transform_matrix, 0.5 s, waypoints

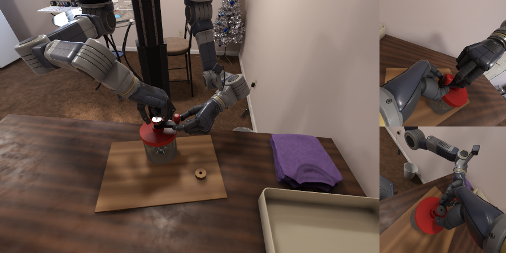R 545 -78 175, 0 0 -100, -6 100 0, 37, tips 15 21 125, 24 72 125, 6 73 125, -10 40 66, -22 39 59. L 565 -19 152, -30 -86 -41, -95 33 0, 7, tips 15 -31 124, 15 -61 125, 6 -45 63, -10 -43 56, -22 -42 51. Base. Camera 1004 -111 556, -70 21 -68, 29 96 0
right matrix: -0.998 -0.056 -0.001 0.545 -0.056 0.998 0.003 -0.078 0.001 0.003 -1.000 0.175; gripper: 0.037; thumb: 0.015 0.021 0.125; index: 0.024 0.072 0.125; middle: 0.006 0.073 0.125; ring: -0.010 0.040 0.066; little: -0.022 0.039 0.059
left matrix: -0.135 -0.945 -0.298 0.565 -0.384 0.327 -0.864 -0.019 0.914 -0.002 -0.407 0.152; gripper: 0.007; thumb: 0.015 -0.031 0.124; index: 0.015 -0.061 0.125; middle: 0.006 -0.045 0.063; ring: -0.010 -0.043 0.056; little: -0.022 -0.042 0.051
base: 0.000 0.000 0.000

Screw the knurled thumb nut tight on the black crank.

right matrix: -0.999 -0.053 -0.001 0.545 -0.053 0.999 0.001 -0.079 0.001 0.001 -1.000 0.174; gripper: 0.011; thumb: 0.015 0.028 0.125; index: 0.024 0.064 0.125; middle: 0.006 0.063 0.125; little: -0.021 0.039 0.060
left matrix: -0.134 -0.945 -0.298 0.565 -0.383 0.327 -0.864 -0.019 0.914 -0.002 -0.406 0.152; gripper: 0.000; thumb: 0.021 -0.069 0.106; index: 0.024 -0.022 0.101; ring: -0.011 -0.043 0.056
